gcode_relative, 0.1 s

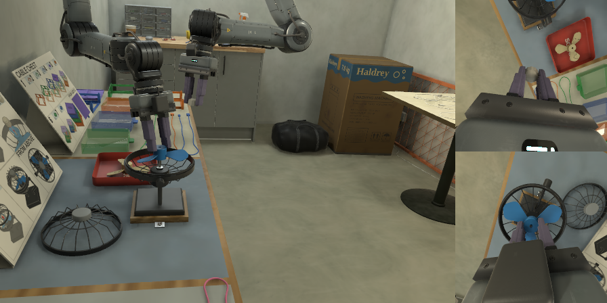R 419 21 175, 24 17 -96, 58 -81 0, 30. L 231 107 237, 17 -10 -98, -49 -87 0, 26. Base. Camera 1273 65 514, -92 13 -38, 11 99 7

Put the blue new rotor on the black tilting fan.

T1 G91 G1 X0.0 Y0.1 Z-2.2 A0.0 B0.0 C0.0 S0.0
T2 G91 G1 X0.0 Y0.0 Z0.0 A0.0 B0.0 C0.0 S0.5
